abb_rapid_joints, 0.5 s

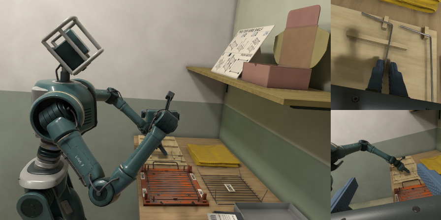R joints 39 28 3 108 -65 89 -34, 417 -148 442, -1 100 -9, 100 1 0, 110. L joints 77 65 -116 80 -129 17 51, 558 457 38, 64 1 -77, 0 -100 -1, 12. Torso joints 449. Base. Camera 285 -1214 691, 14 97 -21, 99 -13 9
T_ROB_R: MoveAbsJ [38.8,28.0,2.9,107.6,-64.7,89.2,-34.0], vmax, fine, tool0;
T_ROB_R: g_MoveTo 110.0;
T_ROB_L: MoveAbsJ [77.2,64.8,-116.2,80.1,-129.2,17.4,51.1], vmax, fine, tool0;
T_ROB_L: g_MoveTo 12.0;
Set_torso [449.3];
Set_base [0.0,0.0,0.0];

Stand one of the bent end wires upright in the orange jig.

T_ROB_L: g_MoveTo 0.0;
Set_base [0.0,0.2,0.0];
